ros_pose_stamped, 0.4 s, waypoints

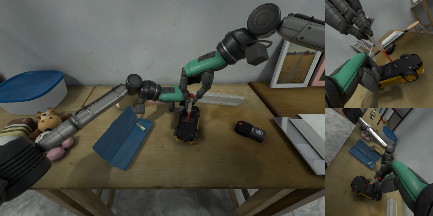R 553 -47 165, 0 4 -100, 22 97 4, 0, tips 14 39 123, 23 56 125, 6 51 124, -10 43 56, -22 41 51. L 613 -48 50, 7 -48 -87, -8 87 -49, 0, tips 21 -44 80, 17 -51 125, 6 -43 74, -10 -40 66, -23 -39 60. Base. Head 5 25. Camera 220 8 420, 74 7 -66, 8 -100 -2
right_pose: {position: {x: 0.5535, y: -0.0468, z: 0.1654}, orientation: {x: -0.110, y: -0.994, z: -0.022, w: 0.003}}
right_gripper: {position: 0.0000}
right_thumb: {thumb_x: 0.0136, thumb_y: 0.0387, thumb_z: 0.1233}
right_index: {index_x: 0.0235, index_y: 0.0559, index_z: 0.1253}
right_middle: {middle_x: 0.0057, middle_y: 0.0506, middle_z: 0.1244}
right_ring: {ring_x: -0.0099, ring_y: 0.0428, ring_z: 0.0557}
right_little: {little_x: -0.0216, little_y: 0.0414, little_z: 0.0511}
left_pose: {position: {x: 0.6131, y: -0.0480, z: 0.0504}, orientation: {x: -0.049, y: 0.966, z: -0.251, w: 0.024}}
left_gripper: {position: 0.0000}
left_thumb: {thumb_x: 0.0211, thumb_y: -0.0439, thumb_z: 0.0803}
left_index: {index_x: 0.0168, index_y: -0.0507, index_z: 0.1253}
left_middle: {middle_x: 0.0059, middle_y: -0.0432, middle_z: 0.0744}
left_ring: {ring_x: -0.0096, ring_y: -0.0405, ring_z: 0.0662}
left_little: {little_x: -0.0226, little_y: -0.0391, little_z: 0.0596}
base: {forward: 0.0000, left: 0.0000, turn_left: 0.000}
head: {pan: 0.081, tilt: 0.429}

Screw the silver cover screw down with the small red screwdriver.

right_pose: {position: {x: 0.5588, y: -0.0384, z: 0.1634}, orientation: {x: -0.143, y: -0.989, z: 0.016, w: 0.015}}
right_thumb: {thumb_x: 0.0168, thumb_y: 0.0530, thumb_z: 0.1180}
right_index: {index_x: 0.0208, index_y: 0.0431, index_z: 0.1196}
right_middle: {middle_x: 0.0058, middle_y: 0.0485, middle_z: 0.1233}
right_ring: {ring_x: -0.0102, ring_y: 0.0428, ring_z: 0.0559}
right_little: {little_x: -0.0209, little_y: 0.0406, little_z: 0.0520}
left_pose: {position: {x: 0.6133, y: -0.0477, z: 0.0421}, orientation: {x: -0.051, y: 0.967, z: -0.247, w: 0.021}}
left_thumb: {thumb_x: 0.0210, thumb_y: -0.0440, thumb_z: 0.0803}
left_index: {index_x: 0.0167, index_y: -0.0510, index_z: 0.1244}
left_middle: {middle_x: 0.0062, middle_y: -0.0439, middle_z: 0.0746}
left_ring: {ring_x: -0.0098, ring_y: -0.0397, ring_z: 0.0667}
left_little: {little_x: -0.0223, little_y: -0.0384, little_z: 0.0603}
base: {forward: 0.0000, left: -0.0001, turn_left: 0.000}
head: {pan: 0.078, tilt: 0.429}
